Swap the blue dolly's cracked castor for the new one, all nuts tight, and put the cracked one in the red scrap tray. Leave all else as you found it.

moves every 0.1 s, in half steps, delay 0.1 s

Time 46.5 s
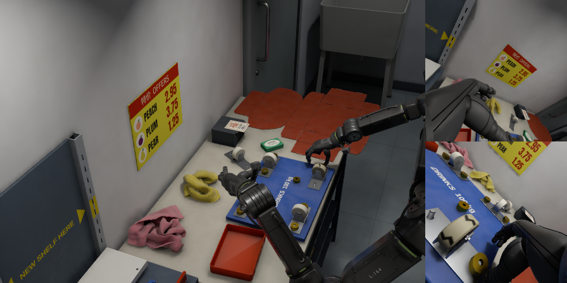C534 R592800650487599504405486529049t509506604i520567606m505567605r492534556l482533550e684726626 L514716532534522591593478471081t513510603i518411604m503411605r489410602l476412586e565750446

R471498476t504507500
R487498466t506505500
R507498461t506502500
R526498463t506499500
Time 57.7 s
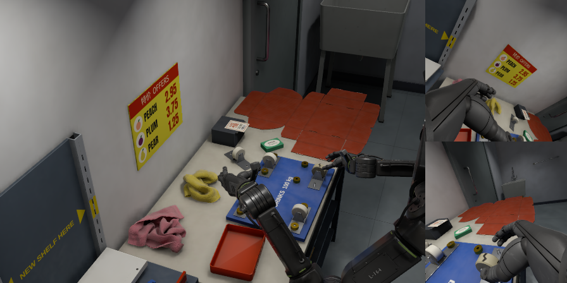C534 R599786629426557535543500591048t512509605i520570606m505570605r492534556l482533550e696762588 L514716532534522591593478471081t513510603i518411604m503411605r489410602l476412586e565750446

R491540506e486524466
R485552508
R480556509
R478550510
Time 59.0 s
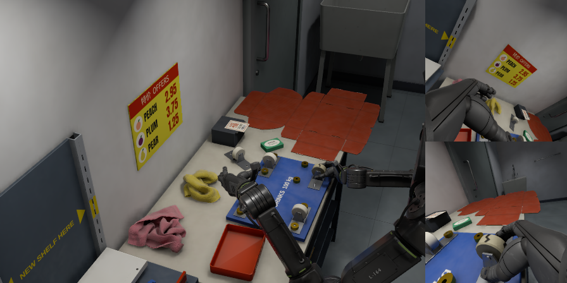C534 R594800632426557535543500590043t512511605i520567606m505566605r492534556l482533550e689768582 L514716532534522591593478471081t513510603i518411604m503411605r489410602l476412586e565750446

Rt500504500i500495500m500495500
Rt500504500i500494500m500495500
Rt500504500i500494500m500495500
Rt500505500i500494500m500495500
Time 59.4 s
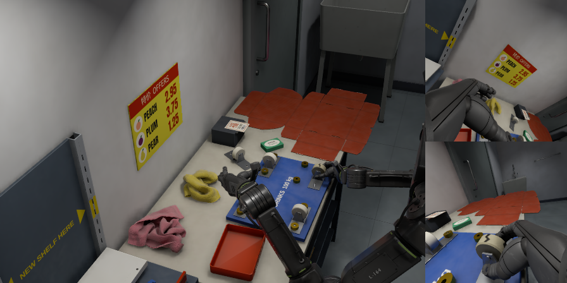C534 R594800632426557535542500591032t512516605i520561606m505561606r492534556l482533550e690768582 L514716532534522591593478471081t513510603i518411604m503411605r489410602l476412586e565750446

Rt500505500i500498500m500499500
R501498498t500506500
Rt501509498i500494498m500495498r500500499
Rt502517495i499488497m500490497r500500497l500500498
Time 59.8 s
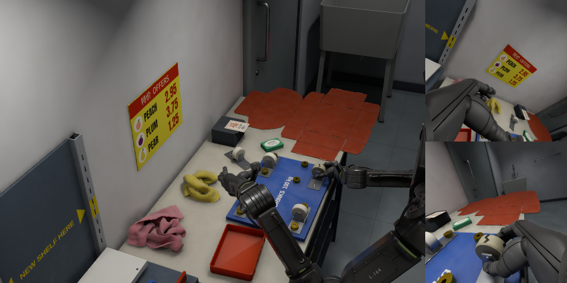C534 R594800632426557535542500591027t512519605i520559606m505559605r492534555l482533550e690768582 L514716532534522591593478471081t513510603i518411604m503411605r489410602l476412586e565750446

R502498500t502523492i498484496m500486495l501500498
R502494500i498486496m500488496
R502488500t502525492i498486496r500500498l501501498
R501478498t503525492r500500498
R501470498m499488496r500500498l500500498
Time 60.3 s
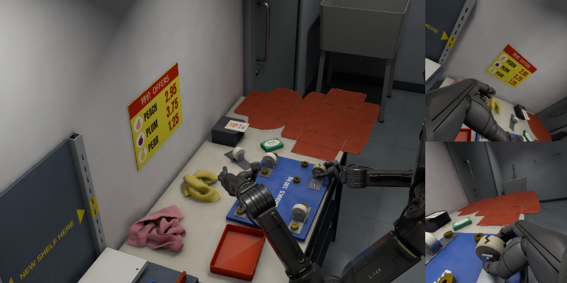C534 R594799632426558535542500591026t511519605i519557606m506558605r492534552l483533547e690768582 L514716532534522591593478471081t513510603i518411604m503411605r489410602l476412586e565750446

R501462498e503492514
R502456500i499486496r500500498l500500498e501492514
R501448498e500498502
R501440498e495506489
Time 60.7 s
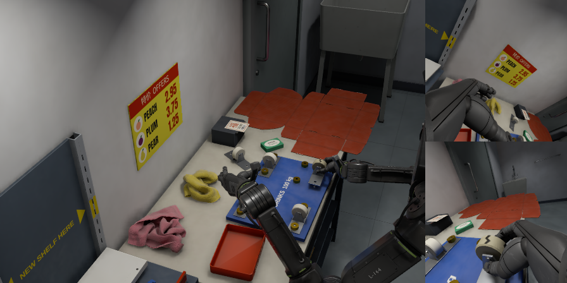C534 R594792632426557535543500591025t511519605i520557606m505557605r492534549l482533545e690767584 L514716532534522591593478471081t513510603i518411604m503411605r489410602l476412586e565750446

R499430494500498500500t504525492m500488495r500501498l500501499e489512482
R491426488e478518470
R476434471500494500500e462528454
R460448454500492500500e444536433
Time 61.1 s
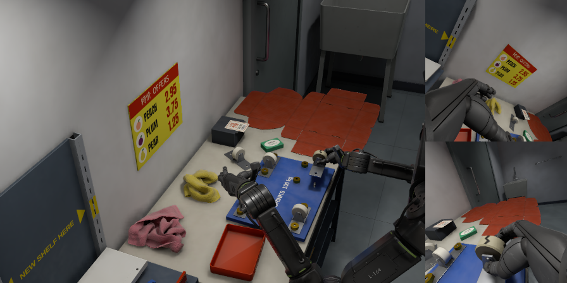C534 R591779629425558533541500591025t511519605i520557606m505557605r492535548l482534544e687770579 L514716532534522591593478471081t513510603i518411604m503411605r489410602l476412586e565750446

R442470432500486500500e437536429
R428486417500484500500t505525492r499501499l500501499e436528442
R420498409500482500500e441516471
R415500406500482500500e443510485
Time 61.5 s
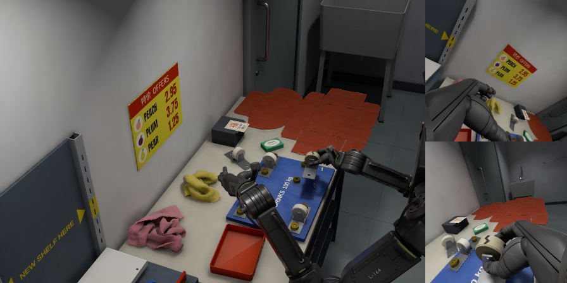C534 R580777617424558527533500594025t512519605i520557606m505557605r491535547l482535543e677775569 L514716532534522591593478471081t513510603i518411604m503411605r489410602l476412586e565750446

R415502406500480500500e441508486
R417502405500480500500e439508478
R417502405500480500500e437508472
R417502405500480500500e435504471
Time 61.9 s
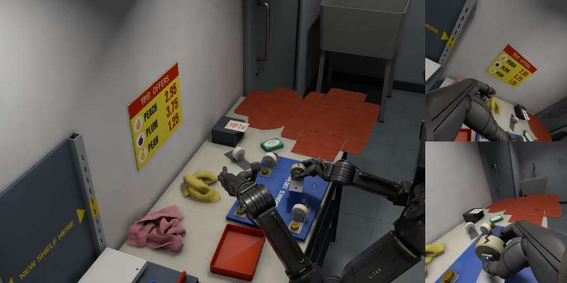C534 R565777601421559519523500597025t513519605i520557606m505557605r491535547l482535543e666776565 L514716532534522591593478471081t513510603i518411604m503411605r489410602l476412586e565750446

R416502403500480500500e435502471
R416502403498480500500e435498471
R417502405498480500500e433494471
R417502405498480500500e432490482
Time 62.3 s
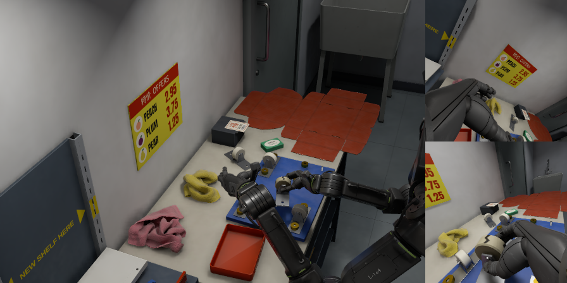C534 R549778583420559509511500599025t513519605i520557606m505557605r491535547l482535543e654776559 L514716532534522591593478471081t513510603i518411604m503411605r489410602l476412586e565750446

R417502405500480500500e426486502
R417502405500480500500e421482513
R417502407500480500500e416476525
R418502409498480499500e409468531
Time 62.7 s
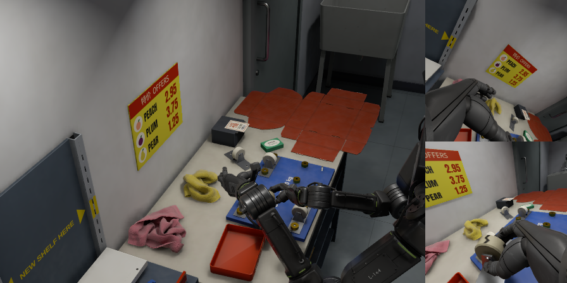C534 R534779566419559500500499600025t513519605i520557606m505557605r491535547l482535543e641773560 L514716532534522591593478471081t513510603i518411604m503411605r489410602l476412586e565750446

R418502409498480499500e403458532
R420502409498480499500e401450524
R424502416498480500500e405444515
R432502426498482499500e415444505
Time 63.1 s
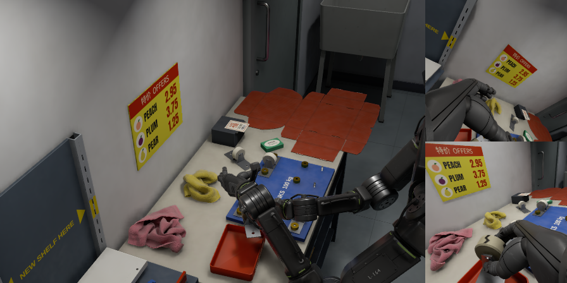C534 R517780548420559490487500599025t513519605i520557606m505557605r491535547l482535543e624765564 L514716532534522591593478471081t513510603i518411604m503411605r489410602l476412586e565750446

R449500445500488498500e431450503
R466500461500492498500e449462502
R483498482e470476503
R494498493498496500500
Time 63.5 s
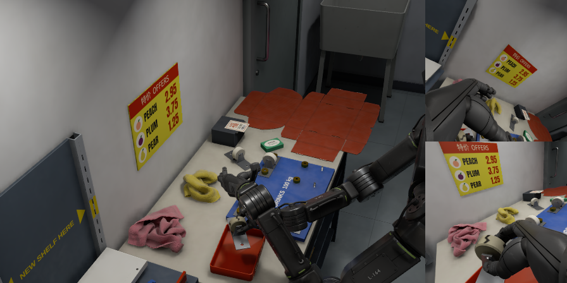C534 R511780541421560486482500598025t513519605i520557606m505557605r491535547l482535543e614758564 L514717532534522591593478471081t513510603i518411604m503411605r489410602l476412586e565751446

hold
hold
hold
hold
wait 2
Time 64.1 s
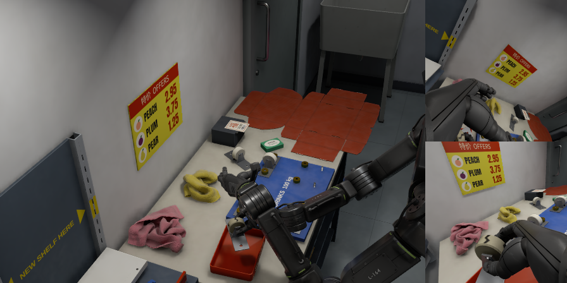C534 R511780541421560485481500598025t513519605i520557606m505557605r491535547l482535543e614758564 L514716532534522591593478471081t513510603i518411604m503411605r489410602l476412586e565751446

R505496503
hold
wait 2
R504506501
R505518503500502500500e495494503
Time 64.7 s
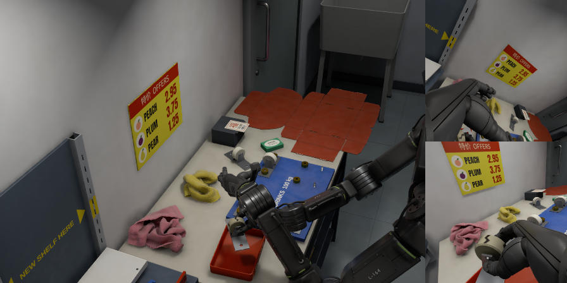C534 R511780541421560485481500598025t513519605i520557606m505557605r491535547l482535543e614758565 L514716532534522591593478471081t513510603i518411604m503411605r489410602l476412586e565751446

R507536502500502502500e493492506
R507552502500504502500e489490507
R507566502e486488503
R507574502e483486498
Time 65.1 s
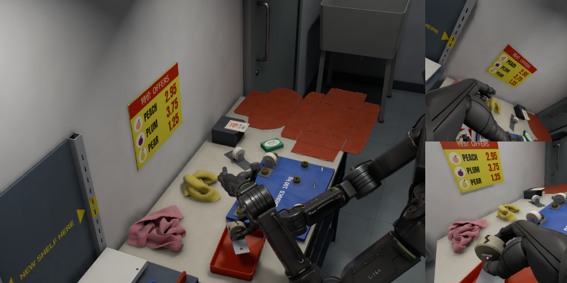C534 R511787541421559486483500599025t513519605i520557606m505557605r491535547l482535543e613757565 L514716532534522591593478471081t513510603i518411604m503411605r489410602l476412586e565751446

R505570503e482484494
R505564503e485486487
R505548503e486490487
R504534501e494496483
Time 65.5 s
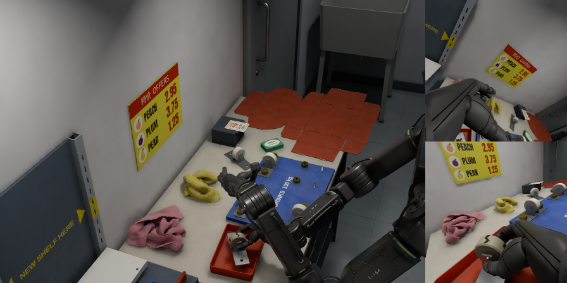C534 R512800541420559487483500599025t513519605i520557606m505557605r491535547l482535543e610755564 L514716532534522591593478471081t513510603i518411604m503411605r489410602l476412586e565750446

R504520501e497498486
R504510501e497500488
Re499502494
R502500500
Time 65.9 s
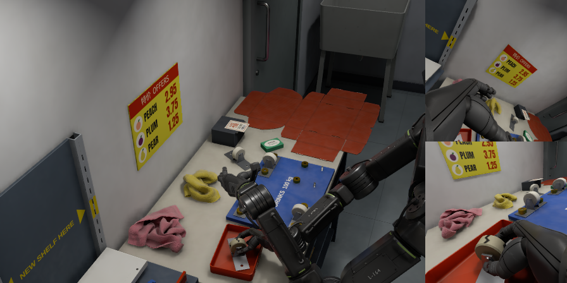C534 R512804541421559487483500599025t513519605i520557606m505557605r491535547l482535543e610755562 L514716532534522591593478471081t513510603i518411604m503411605r489410602l476412586e565750446

hold
hold
hold
R502500501498502500500t503520494i498490497m499492497
Rt501507499i499496499m500497499
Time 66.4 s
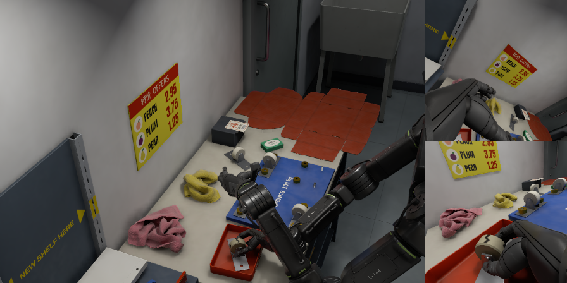C534 R512804541421559487483500599026t513519605i520557606m505557605r491535547l482535543e610755562 L514716532534522591593478471081t513510603i518411604m503411605r489410602l476412586e565750446

Rt500499500i500501500m500501500
R504500501500500502500t500499500i500501500m500501500
R505494503t500499500i500502500m500502500
R509486502t500498500i500502500m500502500
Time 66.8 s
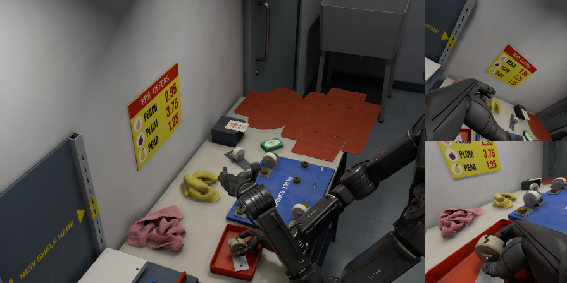C534 R512804541420559487484500599030t513516605i520559606m505559605r491535547l482535543e610755562 L514716532534522591593478471081t513510603i518411604m503411605r489410602l476412586e565750446

R511472503t500495500i500506500m500505500r500500501l500499501
R515456502t500491500i500510500m500510500r500498503
R516438504t500494500r500499505l500498504e501496539
R513424503r500499503l500499503e505498536
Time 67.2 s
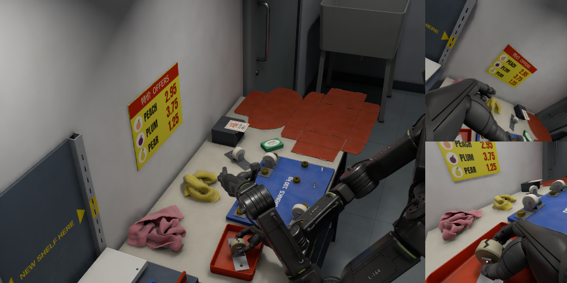C534 R513799542420559487484500599044t513510605i520567606m505566605r491534549l481534544e611756567 L514716532534522591593478471081t513510603i518411604m503411605r489410602l476412586e565751446

R511420501r500500502l501498503e509504520
R506424501r500500502l501500504e514512505
R504438501l501500503e510508498
R502454501r500500502
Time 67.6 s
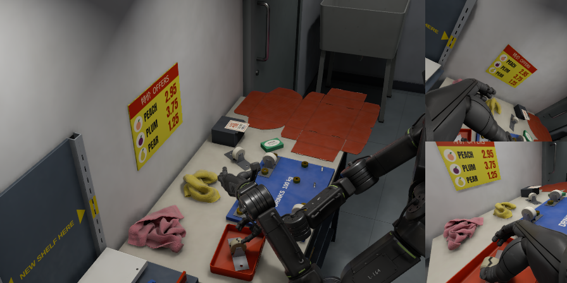C534 R515786542420559487484500599048t513508605i520569606m506570605r491534553l482533549e613757570 L514716532534522591593478471081t513510603i518411604m503411605r489410602l476412586e565751446

Rr500500502l500500501
R502488501
hold
Rr500500501
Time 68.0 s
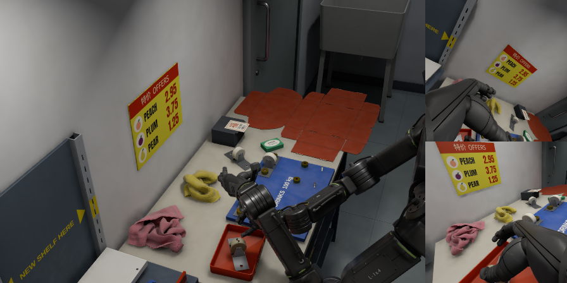C534 R515781542420559487484500599048t513508605i520569606m506570605r491534555l482533550e613757570 L514716532534522591593478471081t513510603i518411604m503411605r489410602l476412586e565750446

hold
B500499501
B502495509
B507486525
B512476542
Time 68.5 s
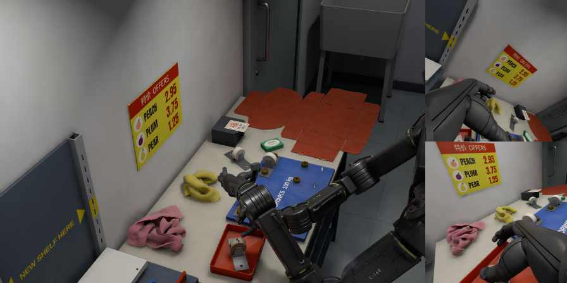C534 R514781540420559486482500598048t513508605i520569606m506570605r491534555l482533550e611757571 L514716530532522592594478472081t513510603i518411604m503411605r489410602l476412586e567750446

B515468555
B517464564
B519462567
R502498498 B518464564
